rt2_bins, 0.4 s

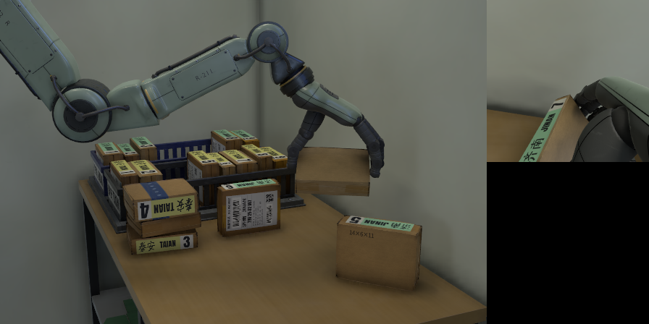R 691 -277 179, 1 0 -100, 81 -59 1, 115, tips 20 -24 141, 27 130 145, 5 126 150, -16 126 145. Base. Camera -22 -1221 521, 46 84 -27, 88 -48 -1

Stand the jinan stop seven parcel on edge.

0 95 104 130 183 87 45 0 127 127 128 128 128 128 128 128 128 128 128 128 128 128 128
